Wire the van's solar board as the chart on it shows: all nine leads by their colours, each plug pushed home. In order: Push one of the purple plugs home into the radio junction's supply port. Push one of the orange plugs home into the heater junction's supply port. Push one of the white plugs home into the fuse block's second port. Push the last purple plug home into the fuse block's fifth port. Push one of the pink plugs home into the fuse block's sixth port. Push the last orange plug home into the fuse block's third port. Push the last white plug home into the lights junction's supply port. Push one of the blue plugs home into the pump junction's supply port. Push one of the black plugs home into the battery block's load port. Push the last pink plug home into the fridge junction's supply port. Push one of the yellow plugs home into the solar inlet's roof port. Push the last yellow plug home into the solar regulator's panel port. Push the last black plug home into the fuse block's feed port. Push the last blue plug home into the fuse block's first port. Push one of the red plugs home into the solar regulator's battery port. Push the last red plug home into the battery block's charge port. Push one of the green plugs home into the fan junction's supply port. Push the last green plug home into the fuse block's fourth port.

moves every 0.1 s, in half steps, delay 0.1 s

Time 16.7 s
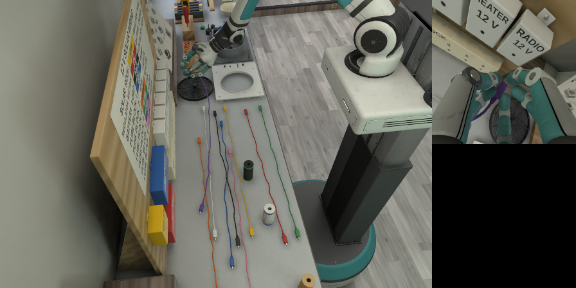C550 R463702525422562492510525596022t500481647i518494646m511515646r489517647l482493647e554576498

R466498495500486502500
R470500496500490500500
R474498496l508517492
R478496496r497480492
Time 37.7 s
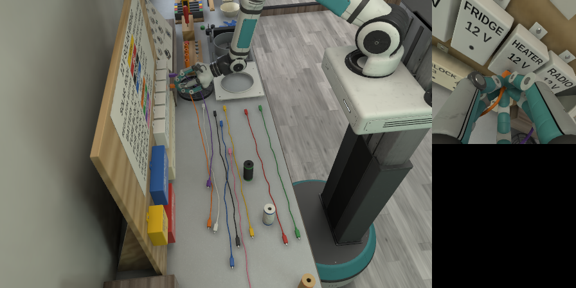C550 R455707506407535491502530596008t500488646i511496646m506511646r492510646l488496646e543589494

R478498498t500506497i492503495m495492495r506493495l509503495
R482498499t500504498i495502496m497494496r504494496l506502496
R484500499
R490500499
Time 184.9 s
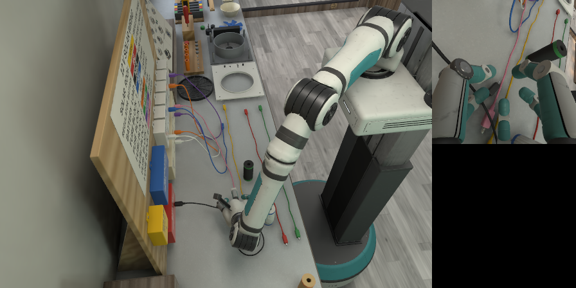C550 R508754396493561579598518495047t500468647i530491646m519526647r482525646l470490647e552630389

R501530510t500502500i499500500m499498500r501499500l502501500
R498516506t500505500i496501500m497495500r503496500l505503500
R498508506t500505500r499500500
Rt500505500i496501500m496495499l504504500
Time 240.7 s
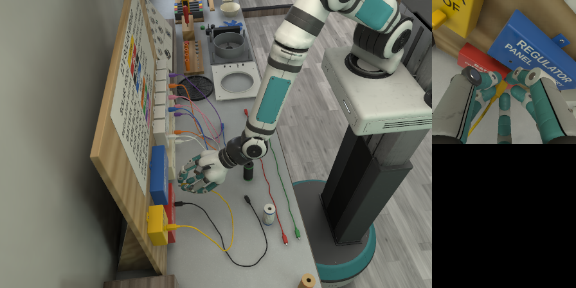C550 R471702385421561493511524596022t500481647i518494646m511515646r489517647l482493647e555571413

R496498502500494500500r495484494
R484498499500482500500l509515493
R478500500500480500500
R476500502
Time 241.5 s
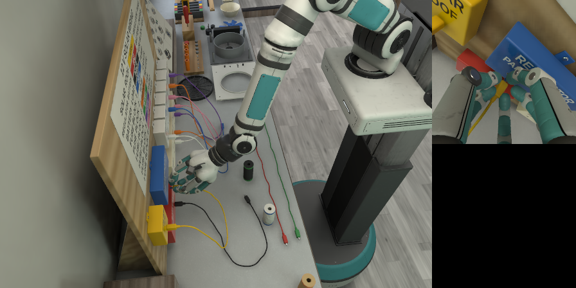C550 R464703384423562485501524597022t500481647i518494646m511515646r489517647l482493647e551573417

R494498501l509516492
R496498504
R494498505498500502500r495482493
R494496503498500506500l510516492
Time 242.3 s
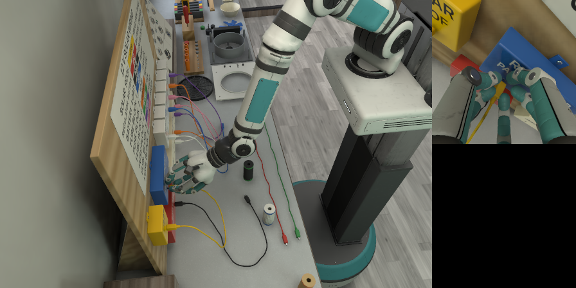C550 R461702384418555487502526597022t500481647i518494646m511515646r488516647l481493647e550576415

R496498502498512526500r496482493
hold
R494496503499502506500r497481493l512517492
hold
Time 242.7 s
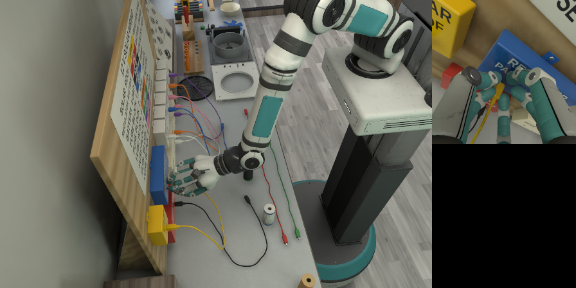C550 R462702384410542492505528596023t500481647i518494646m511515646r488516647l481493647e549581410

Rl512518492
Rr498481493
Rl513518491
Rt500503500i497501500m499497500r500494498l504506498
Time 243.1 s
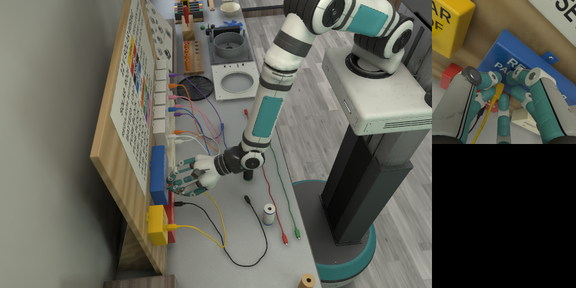C550 R462702384409542492504528596023t500481647i518494646m511515646r487516647l481493647e549581410

R494496503t500502499i498501499m499498499r503495498l505503498
R496498504t500501499i499500499m500499499r502496498l504503498
Rt500496500i504499500m502503500r499499499l499502499
R502498502t500492501i508497501m505507501r495503500l494500500
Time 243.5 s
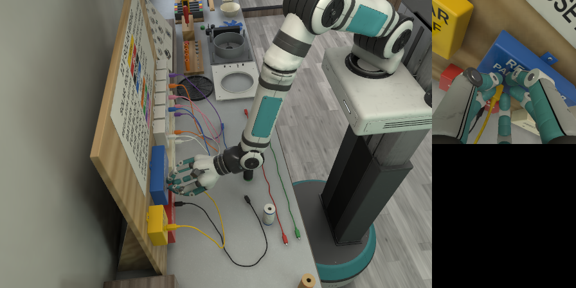C550 R461702384409541492505528596020t500483646i516495646m510513646r490517647l482492647e549581410

Rt500491501i509497501m506508501r494505500l492500500
Rl493500500
Rr496503500l494500500
Rr499501500l498500500
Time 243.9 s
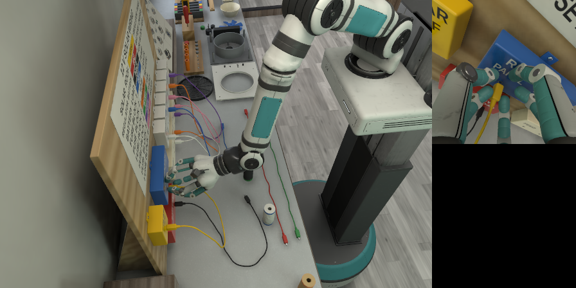C550 R461702384409541492505528596036t500474647i524492647m515521646r485521647l476492646e549582410

hold
R506498502l501500500
R512500503500500502500
R520504502500500504500
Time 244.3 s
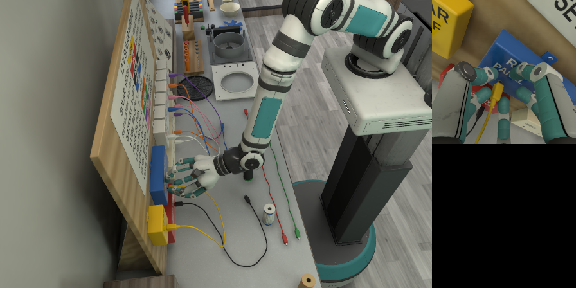C550 R461702384409541492505528596038t500473647i526492647m516522647r484522647l474492646e549582410

R526510502499500506500
R526514502499500508500t500504500i497501500m498497500r502497500l503501500
R522516504499500508500t500507500i493502500m496494500r505494500l506502500
R514512503499500506500t500510500i490503500m494492500r506492500l509503500
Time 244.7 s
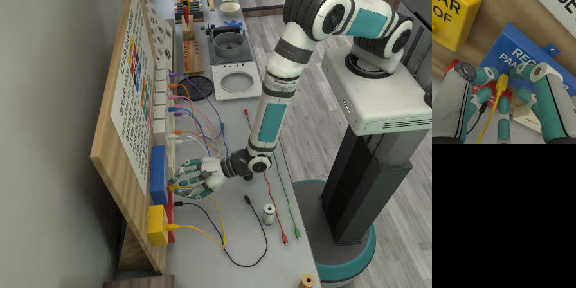C550 R466705384407537492503529596037t500474647i526492647m516522647r484522647l475492646e549584407

R508510503t500511500i489504500m493491500r507491500l511503500
R504506502t500506500i494502500m496495500r504495500l508502500
R502502502t500505500i494502500m496495500r504495500
R500498502t500503498i496501498m498497498r502497498l503501498
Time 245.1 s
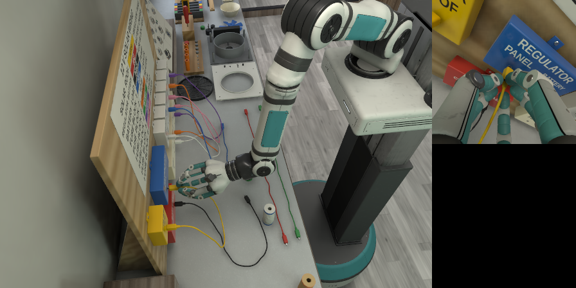C550 R468707384406535492503529596015t500485647i515495647m510513647r490513647l485495647e548587406

R498496502t500506497i492503496m495493496r505493496l507502496
R494494503t500501500i498500499m499499499r501498499l501500500
R488492503t500503499i495502498m497496498r503496498l504501498
R484492501t500506497i491503495m495493495r506493495l508503496
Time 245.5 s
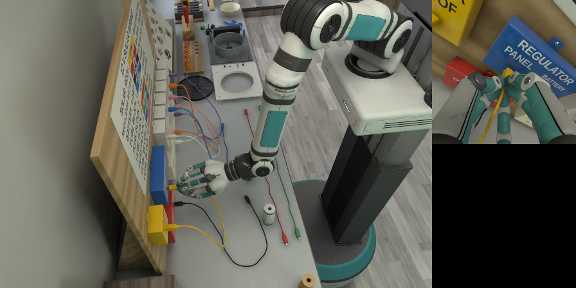C550 R467707384407535492503529596007t500489646i511497646m507509645r493509646l488496645e548587406

R480494500t500505497i493502496m496494496r505494496l507502496
R476496500
R474498500i493502497m497493497r506494496
R480500500t500504498i492502496m496492496r506493495l508503496
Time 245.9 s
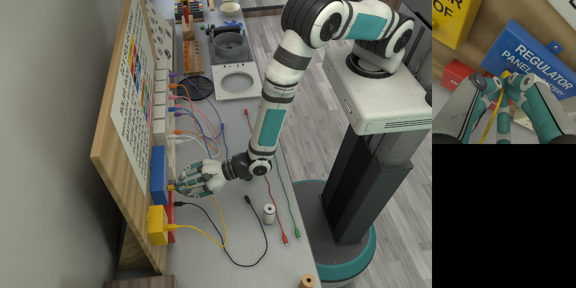C550 R465706384407535492503529596006t500490645i510497645m506510645r493509646l489496645e547587407

R482498500498500502500t500505497i492503495r507492494
R484500501i491503494m495491494l510503494
R490500501t500506497i490503494r508491493
R494502501t500502499i493502496m497493496r506493495l507502495
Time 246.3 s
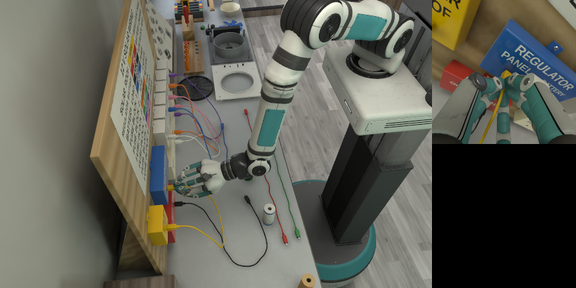C550 R464706384406534492502529596004t500492644i510497645m505510645r492509646l489496645e547588407

R498502502t500492501i504499499m503502499r500503498l497499498
R500500502t500481502i515495501m510512501r492513500l486496501
R502500502t500483502i519494502m513516502r489516502l482495502
R508492503500500498500t500483502i518494502m512515502r490514502
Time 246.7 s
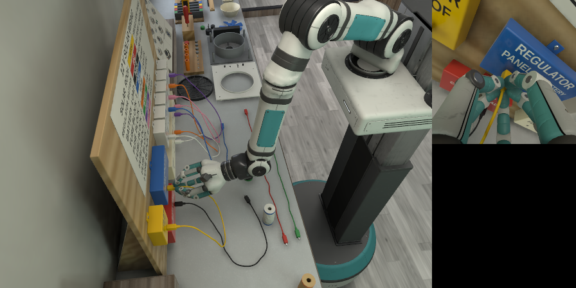C550 R464707384406534492502529596013t500484645i513496644m508512644r491511644l486495644e547588407

R516482503500500494500t500492501i510497501m506508501
R520466504501500492500i503499500r498503500
R524454504501500492500
R520460504500500494500
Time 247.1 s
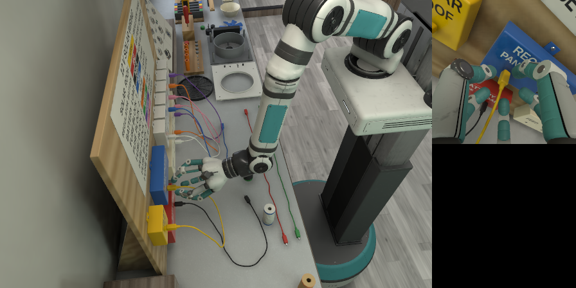C550 R467703384408538492503529596046t500469647i530491646m518525646r482525646l471491647e550583408

R510480503500500496500
hold
hold
hold
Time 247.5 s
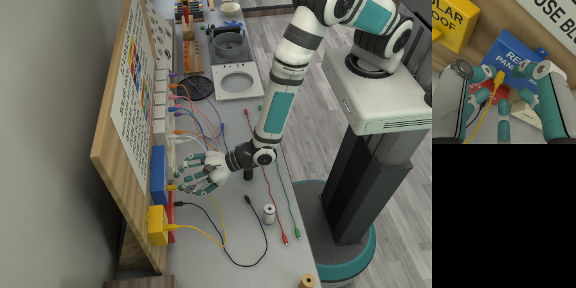C550 R469699384409541492504528596046t500469647i529491646m518525646r482525646l471491647e553577409

hold
R528482504500512498500
R550470506500522498500
R557478509500528496500
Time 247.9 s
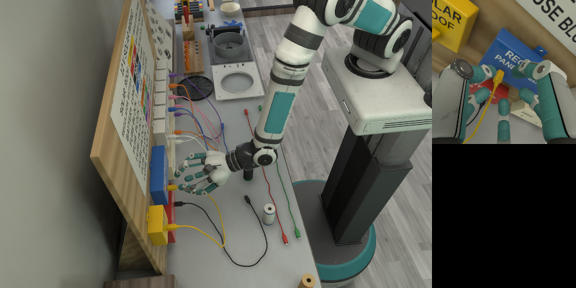C550 R471697385409541495508528596046t500469647i529491646m518525646r482525646l471491647e555575408

R555494511501534494500
R547508512499536494500
R541518513498536496500
R537528513500536496500
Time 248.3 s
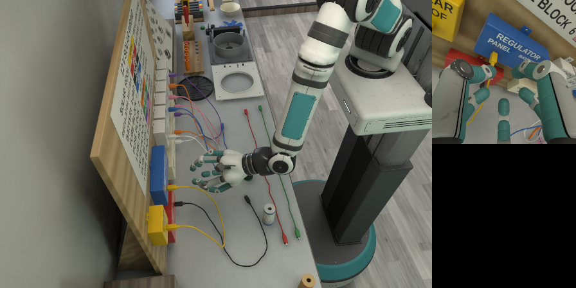C550 R483696387412545516531528591046t500469647i529491646m518525646r482525646l471491647e563572403

R535532513499536494500
R535534513499536494500
R533536515498536496500
R531538513496536496500
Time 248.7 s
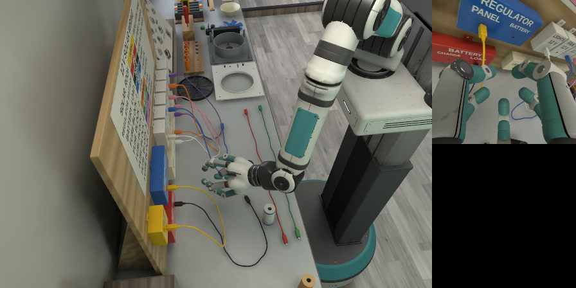C550 R491703390421548539556527579046t500469647i529491646m518525646r482525646l471491647e564578396

R529540512497536494500
R527540510496534496500
R527542510496534496500
R527542508496536496500
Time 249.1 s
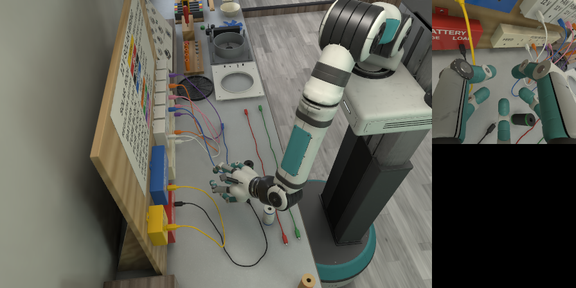C550 R497712393436552557575527560046t500469647i529491646m518525646r482525646l471491647e563587390

R525540508496536496500
R524542506494534498500
R522542506494534498500
R522544506496534498500
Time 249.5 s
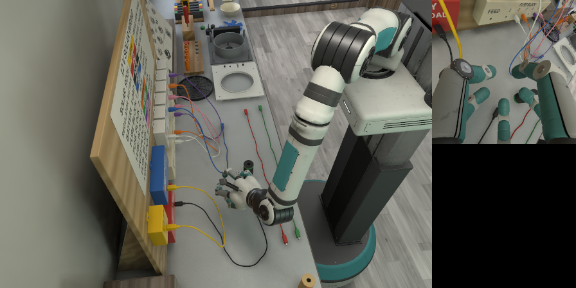C550 R503722394455555570589526536046t500469647i529491646m518525646r482525646l471491647e560597387

R522546504496534498500
R522550504494536498500
R520552506494536499500
R519554508496532500500
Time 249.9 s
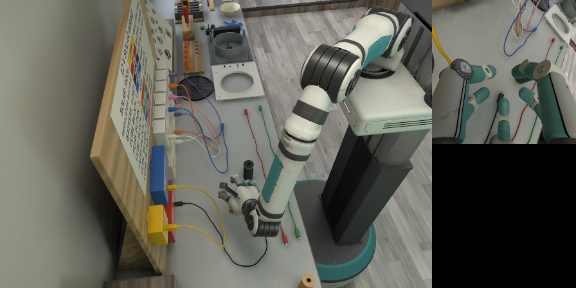C550 R508733395477558578596525510046t500469647i529491646m518525646r482525646l471491647e556609386

R517554507496528500500
R515550509496524500500
R511542509496518500500
R507522507
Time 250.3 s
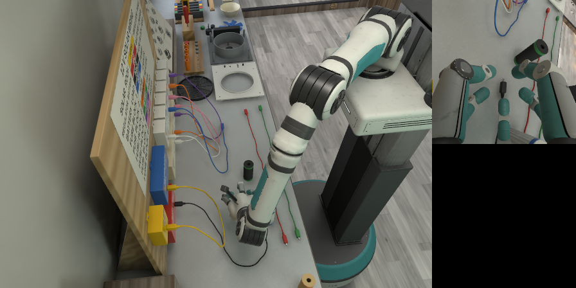C550 R512746396494560580596525488046t500469647i529491646m518525646r482525646l471491647e553622388

R504504504498502500500
hold
hold
R512510519501498492500
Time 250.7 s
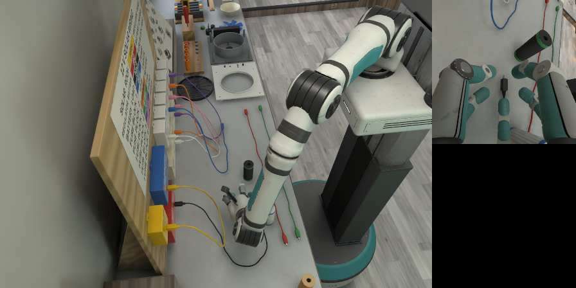C550 R513749397498561579596524484046t500469647i529491646m518525646r482525646l471491647e552624388

R523522536502496482500
R527532540500496480500
R523536534500496482500
R516534523501498488500
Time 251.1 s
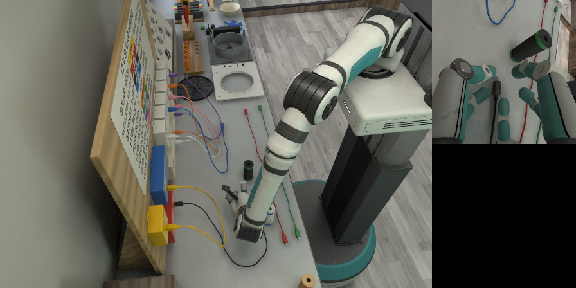C550 R517754403502561579598514486046t500469647i529491646m518525646r482525646l471491647e551626390

R509528513t500502500i499500500m500499500r501499500l502500500
R505516506t500505500i496501500m498497500r503497500l505501500
R504506502t500505500l504502500
R502504502t500505500i496501500m497497500r503496500l503502501
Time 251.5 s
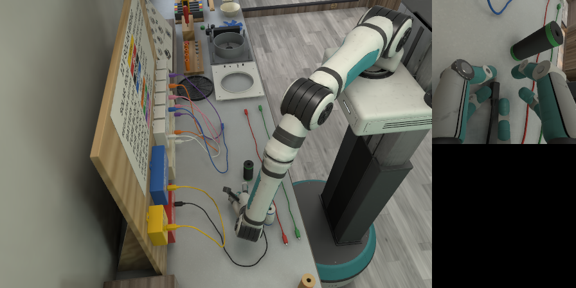C550 R519760406505560580599509487043t500471647i528491646m518525646r483524646l475490646e550632390

Rt500505500i496501500m497497500r503496500l503503501
R502502504t500505500i496501500m498497500r502496500l503502501
Rt500505500i496502500m498496500r499500500l498501500
R502500502t500505500i496502500m498496500
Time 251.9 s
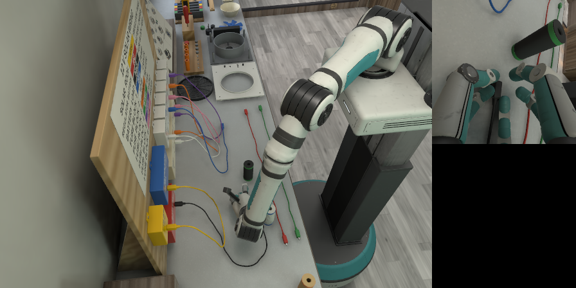C550 R519760406505560579599509487033t500477647i524492646m515521646r486521647l480492647e550632390

R502500502t500505500i496502500m497496500
Rt500505500i495501500m497496500
R502498502t500501499i498500499m499499499r501497499l499502500
R502494502t500498500i499500500m499499500r504493500l501503502
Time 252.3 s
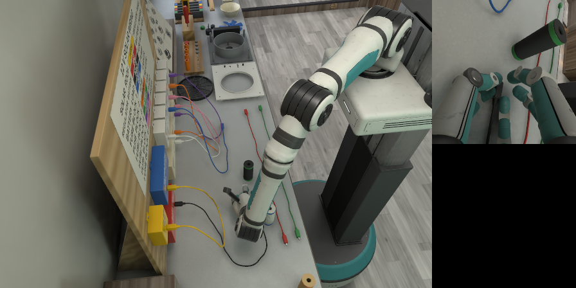C550 R519761406505560579599509487027t500483647i519494647m512517646r485522647l481492645e550633390

R500486502r505492500
R492474499r505492499l502503501
R484464501500500502500r504492498l502504500
R476452500499500508500l502505499
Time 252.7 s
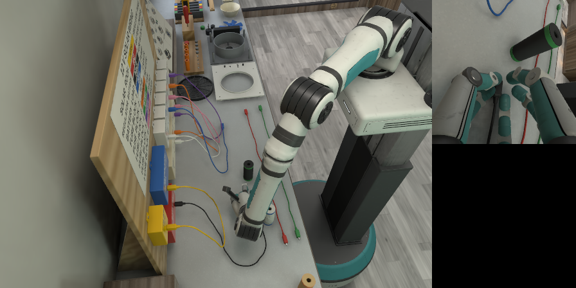C550 R518758406505560579599509487024t500482647i518494647m512516646r488518648l481492648e550630391

R470440499499500514500r502493498l503505499
R468434499498500518500r501493498l503506498
R472436500498500520500r500493497l504506497
R484460501501500514500r499493497l504507497
